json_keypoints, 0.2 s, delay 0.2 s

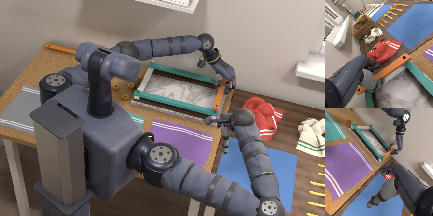R 405 -245 932, 0 0 -100, 74 67 0, 96, tips 15 -12 123, 21 106 124, 4 106 125, -13 107 122, -28 104 102. L 671 -70 876, 0 0 -100, -34 94 0, 16, tips 15 -31 124, 22 -62 125, 4 -62 125, -12 -61 121, -28 -59 109. Base. Camera -675 -733 2144, 59 42 -69, 63 -77 8
{"right": {"points": [405.4, -245.0, 1051.7, 362.1, -283.6, 931.8, 448.5, -206.2, 931.7], "thumb": [15.0, -12.0, 123.1], "index": [21.1, 105.6, 124.2], "middle": [4.0, 106.3, 125.3], "ring": [-12.5, 106.7, 121.6], "little": [-28.1, 104.4, 102.2]}, "left": {"points": [671.0, -69.7, 996.2, 664.6, -52.6, 876.3, 677.0, -86.6, 876.2], "thumb": [15.1, -30.6, 123.8], "index": [21.6, -62.0, 125.1], "middle": [3.6, -61.6, 124.9], "ring": [-12.2, -60.6, 121.1], "little": [-28.0, -58.7, 108.7]}, "base": [0.0, 0.0, 0.000]}

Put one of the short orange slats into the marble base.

{"right": {"points": [405.3, -244.7, 1051.8, 361.9, -283.4, 931.9, 448.3, -206.0, 931.8]}, "left": {"points": [670.7, -70.2, 988.7, 666.9, -60.1, 868.7, 674.1, -80.0, 868.7], "thumb": [14.2, -59.0, 112.6], "index": [20.6, -46.0, 119.0], "middle": [4.1, -53.7, 121.8], "ring": [-11.6, -54.8, 118.7], "little": [-27.9, -59.4, 108.8]}}
